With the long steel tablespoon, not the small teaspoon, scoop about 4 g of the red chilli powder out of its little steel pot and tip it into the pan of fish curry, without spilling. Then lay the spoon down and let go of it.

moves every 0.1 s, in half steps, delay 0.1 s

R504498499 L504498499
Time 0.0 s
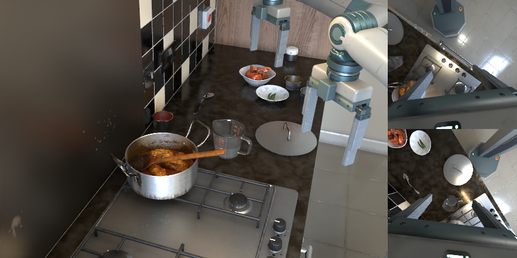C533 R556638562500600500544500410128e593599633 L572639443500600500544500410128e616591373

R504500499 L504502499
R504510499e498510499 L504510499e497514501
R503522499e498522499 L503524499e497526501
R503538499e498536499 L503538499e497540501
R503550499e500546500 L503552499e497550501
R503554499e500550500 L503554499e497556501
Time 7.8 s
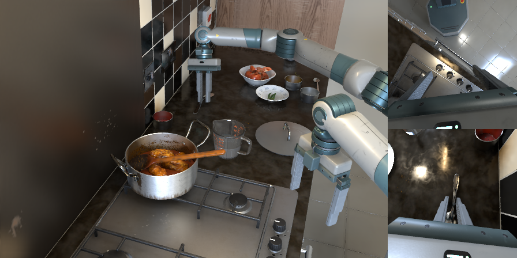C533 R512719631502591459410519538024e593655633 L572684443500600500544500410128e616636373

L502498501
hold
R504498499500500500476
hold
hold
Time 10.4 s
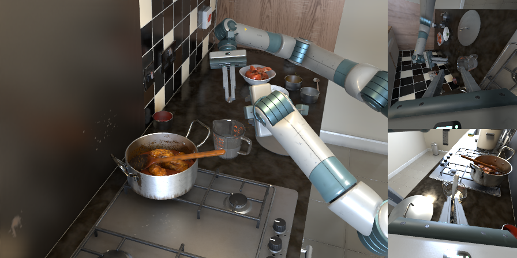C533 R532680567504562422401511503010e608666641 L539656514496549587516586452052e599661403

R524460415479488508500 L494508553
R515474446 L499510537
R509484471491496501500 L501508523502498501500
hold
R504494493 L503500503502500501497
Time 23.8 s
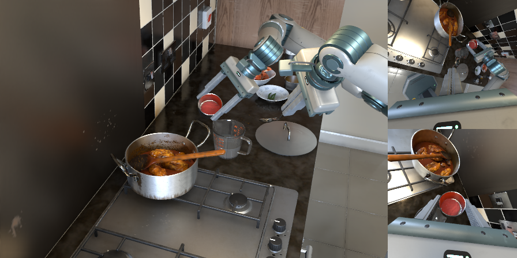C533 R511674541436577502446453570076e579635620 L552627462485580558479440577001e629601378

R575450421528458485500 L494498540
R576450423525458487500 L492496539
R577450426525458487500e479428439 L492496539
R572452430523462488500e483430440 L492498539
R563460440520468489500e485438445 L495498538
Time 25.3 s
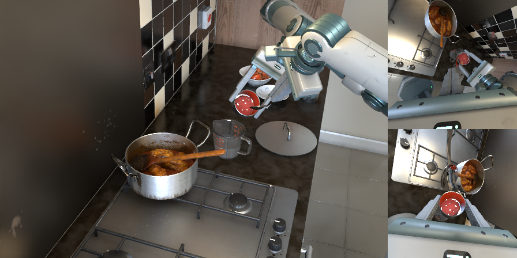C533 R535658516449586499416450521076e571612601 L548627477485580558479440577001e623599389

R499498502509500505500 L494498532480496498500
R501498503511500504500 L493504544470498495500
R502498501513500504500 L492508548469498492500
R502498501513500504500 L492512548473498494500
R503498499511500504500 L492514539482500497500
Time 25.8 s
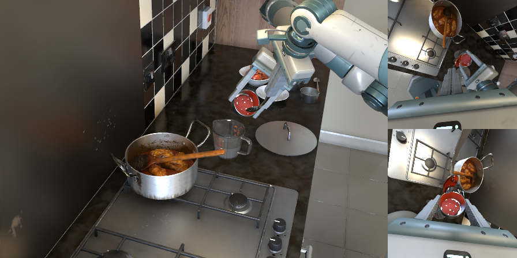C533 R534658517447584504417447517076e570610598 L545628485487589544476454586001e620594404

L494516532490500499500
R505498497506500502500 L495518530
R505498497506500502500 L495516530497500501500
R504498499506500502500 L494516532498500499500
R502498501506500502500 L496516528
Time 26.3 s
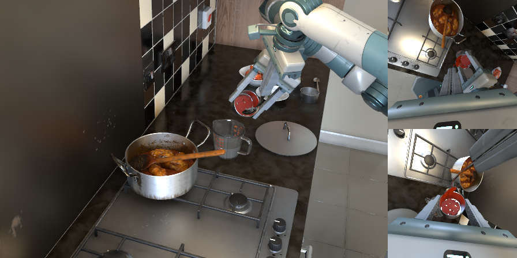C533 R534658516445583509418445514076e569608595 L543631492488592537476461589001e617593416

R502498501506500502500 L498516520502500501500
R503498499508500502500 L501514509506500502500
R503496499515500505500e496480472 L504516495513500504500
R504498499523500507500e499460456 L507520485523500507500e505522424
R504498499536500511500e507434431 L510532476536500511500
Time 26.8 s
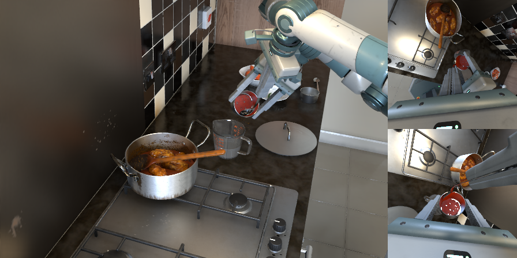C533 R534659517444581514419442510076e569606592 L542635495487590541476457587001e615595416

R504498501546500512500e512416407 L512542468548500513500
R503498503556500515500 L514554467556500515500
R501498503560500516500e508422371 L514560469560500514500
R501498504560500516500e510430365 L511564476560500514500
R502498507558502516500 L510562482559500514500
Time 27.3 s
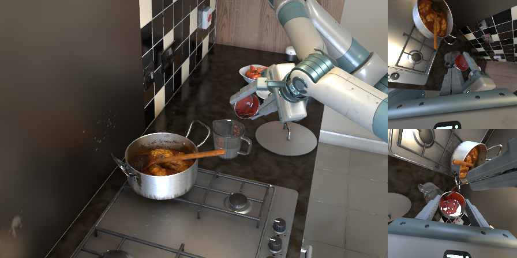C533 R534659517436566541425435488076e570592574 L544646489479569569482428566001e618609386

R505496506552500514500e510456371 L509556490554500515500
R503496505548500515500e516462375 L506554494548500513500
R503496505544500514500 L505550497545500512500
R503496505542500513500 L504548499543500511500
R503498503535500509500e502498413 L501538503535500509500
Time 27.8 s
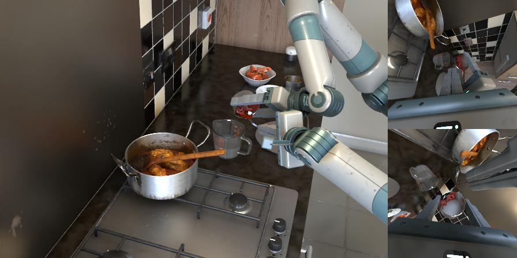C533 R534659518431540560432436464076e573581548 L545657487474537589490407536001e620640367

R501498503525500506500e507496429 L501530503527500508500
R502498501515500505500 L503518503517500505500
R504496501 L503510503513500504500
R504498501500500500500e507494490 L504510501511500504500
R503498503496500499500e511490497 L502510501511500504500
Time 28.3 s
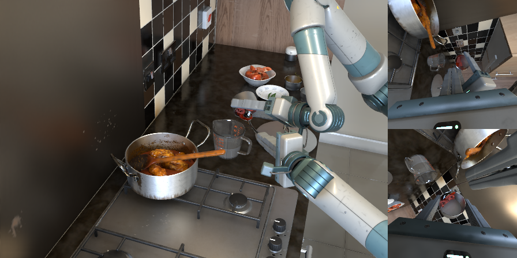C533 R534659518429528565435439455076e574580535 L545663487472522594494402521001e621660363

R502498501490500497500e512490508 L503514499513500504500
R503498499487500496500 L504516499516500503500
R503498499485500495500 L504516499518500503500
R503498499483500495500 L504516499517500505500
R503498499478500495500 L503512497515500505500
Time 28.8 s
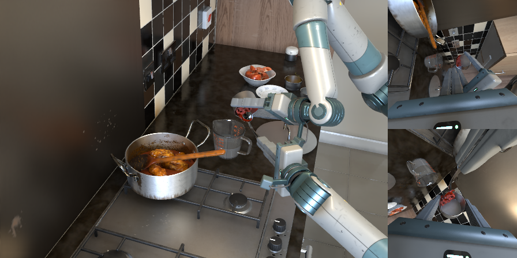C533 R534659518430534563433438460076e576578538 L545666487472511595496401510001e623673364

R503498499476500495500 L503508497511500504500
R505498497473500494500 L504500495508500502500
R505498497471500493500e493512571 L505496497506500502500
R505498497469500491500 L505492497
R503498499468500490500 L505490497
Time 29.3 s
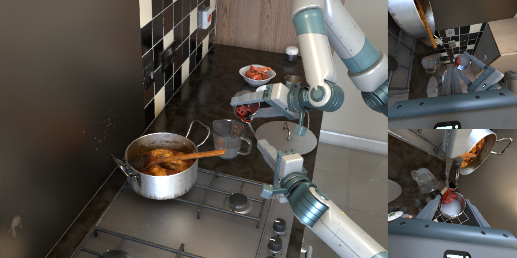C533 R534659518432547556430435470076e577578549 L545668486472504596498400504001e625682365

R503496499467500492500 L503486497500500500500
R503496497465500491500 L504484495498500499500
R503496497465500491500 L504482495496500499500
R503496497463500491500 L506480495494500498500
R503496497463500491500 L504476493490500497500
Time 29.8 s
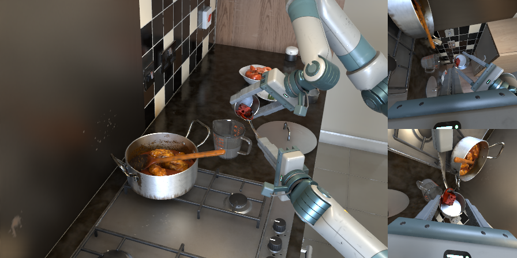C533 R534659517436565542425435488076e577581566 L545665485472505596498400504001e625680364

R504496495461500490500e493544584 L505474491488500498500
R504496495461500490500e486560586 L506468487486500498500
R503496497461500490500 L507466483484500497500
R503496499459500490500 L508458481483500495500
R505496497459500490500 L508456480483500495500
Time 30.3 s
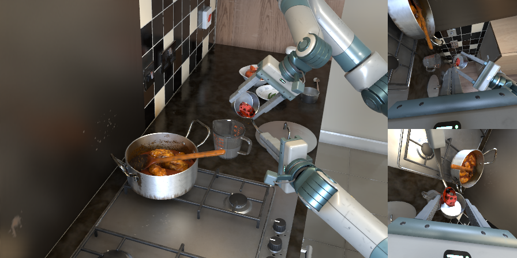C533 R534658517442579521420440505076e576590584 L546660483472514595496401514001e624668361

R505494497457500489500 L510454482483500495500
R505494497457500489500 L508454481484500497500
R503494497454500488500 L507454483484500497500
R503494497452500487500 L507452483487500496500
R503494497448500486500 L507448485487500496500
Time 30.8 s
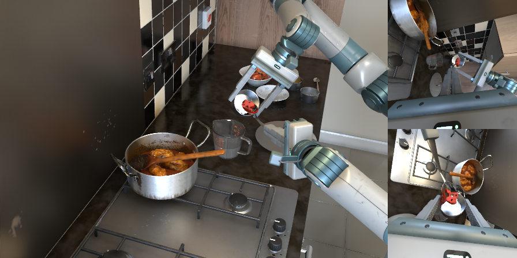C533 R534658516449586495416451523076e578603602 L547651479473527592493404526001e625652359

R503492497448500486500e523584580 L505448489489500496500
R503492497455500488500 L506454494490500497500
R503492497465500491500 L505464497
R503496497478500495500 L505476497
hold
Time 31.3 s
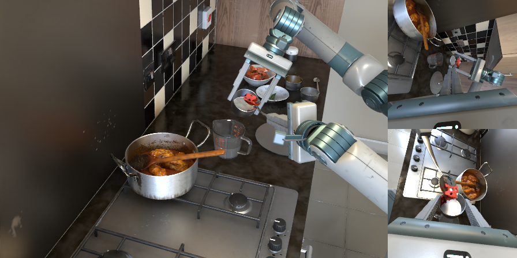C533 R534657516457584468412468536076e582619617 L547642478473534590490406532001e626639360

L503494497
hold
R504496499
hold
hold
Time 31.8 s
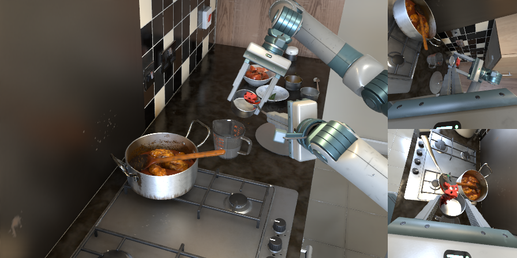C533 R534657516457584466412470537076e583621619 L547641478473534590490406532001e626638361

hold
hold
hold
hold
L497500497
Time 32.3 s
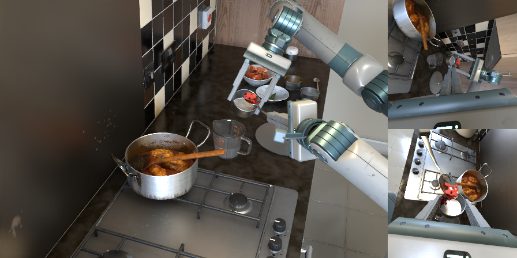C533 R535657516457584466412470537076e583621619 L547641478473534590490406532001e626639361

R502498501 L489502495499496502500
R496502507497504501500 L478506491499492502500
R486510517496510501500 L466510487502488501500
R471522533492520504500 L456516486502486501500
R455532551490530505500 L452518485502484501500
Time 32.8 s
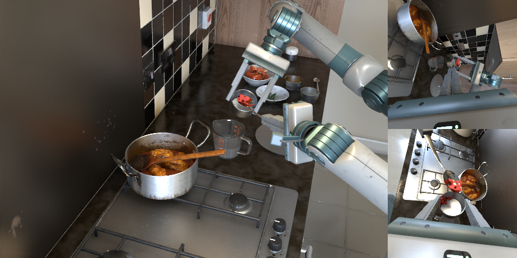C533 R533658517456583466413470540076e583623620 L543642476469534589489406532001e626639361

R443540564489538507500 L448518484501484503500
R435546574487542507500 L448518484501484503500
R434548578487546509500e520556531 L448518484504482501500
R432548579485546508500 L448518484502482501500
R432548579487546509500 L446518483502482501500
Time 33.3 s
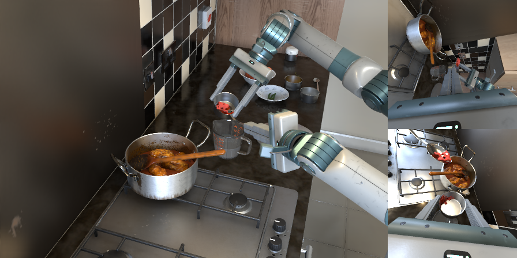C533 R520668531444578473429472565076e586635626 L531647473459532585486405529001e624639362

R432548579487546509500 L446516483501482503500
R433550582487546509500 L446520485501484503500
R433550582485546508500 L448518486503484503500
R435550582485546508500 L448518486504482501500
R435550582485548508500 L448520486502482501500
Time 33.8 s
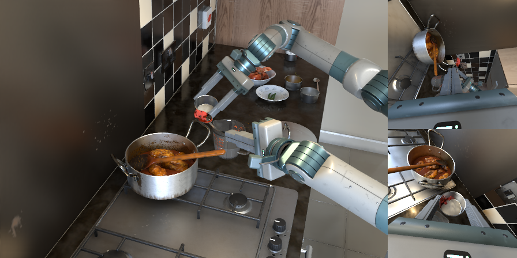C533 R505678548433573485456477587076e590645631 L520651471449531580484405526001e622640365

R435548582487546509500 L446518485502482501500
R435548582487546509500 L445518487501484503500
R437550583487546509500 L449520488501484503500
R437550583486546510500 L453522490500486500500
R437550581484546510500 L461524490500488500500
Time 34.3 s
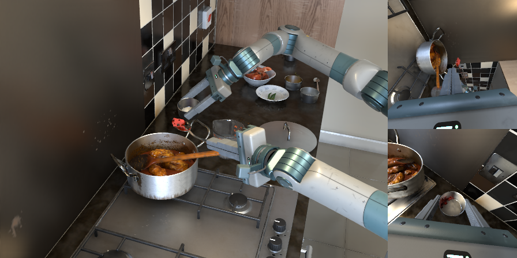C533 R491690565427568501488485598076e591651632 L508656468440530574481405523001e619639369

R439550582485546508500 L467528492500490500500
R440550580485546508500 L473532492498492499500
R440550578487544509500 L475534492498494499500
R448552568489538507500e465502477 L477532493498494499500
R456554555492530506500e466502475 L479534494499494497500
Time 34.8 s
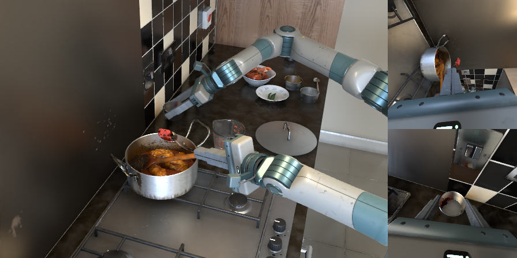C533 R477701582426565518521496598076e588651630 L501662467436531570479405523001e616640372

R467556538494520505500 L479534494497494497500
R476554522 L479532494
R487548509 L479530494496496499500
R493538502 L481528494498496499500
R497524501 L485522495498496499500
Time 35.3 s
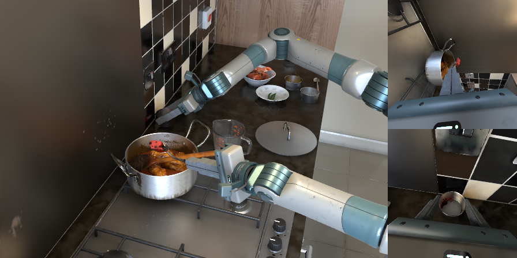C533 R471713589427564525532500595076e584652627 L495670465434533567476406524001e613643375

R500514500 L490516497
L497508497
L501502498500498500500
hold
hold
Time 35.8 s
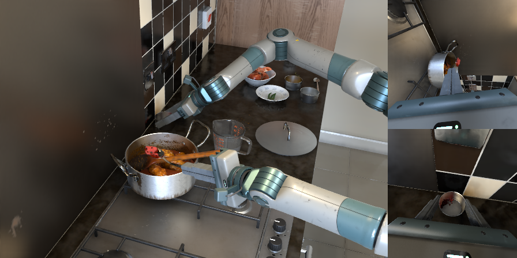C533 R470716589427564525532500595076e583652627 L493673465433534566475406524001e612644377

hold
hold
hold
L503498499494504506500
L501498496487508515500
L497500495475514526500
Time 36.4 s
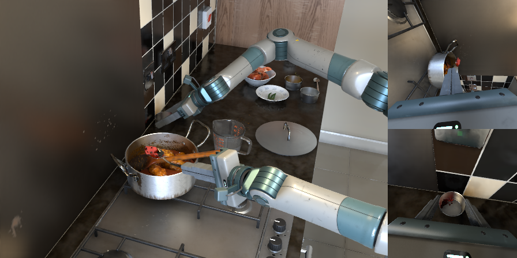C533 R470716589427564525532500595076e583652626 L493673465433534566476406524001e612644377

R504496499500500500510 L494502492464518537500
L492502491454524547500
R507492498500500500520 L491502489448526553500
R512484495 L490498491446528554500
R521474492 L492498491446528554500
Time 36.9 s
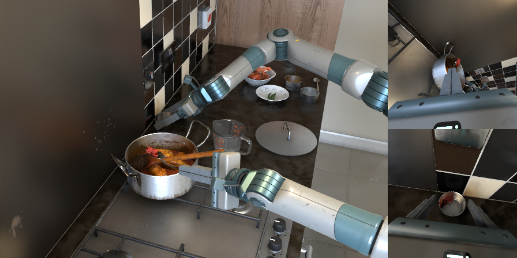C533 R471715589427564525532500595104e583652627 L491674464433534566505414550001e611650377

R530464490 L492494493446526554500
R539456489 L493492496448526553500
R543448488 L495488496451526552500
R545442491 L497488497451526550500
R544440501 L496486499451524550500
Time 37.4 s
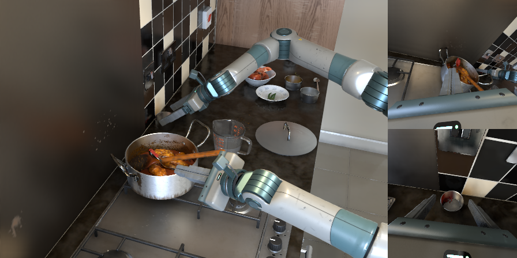C533 R476709587427564524532500595104e587653629 L489673463433534566545448573001e610656379

R543436511 L497484501451524550500
R540434521 L499484504451524550500
R540432527 L501484504452524548500
R539430531 L501484504452524548500
R538430533 L503484505452524548500
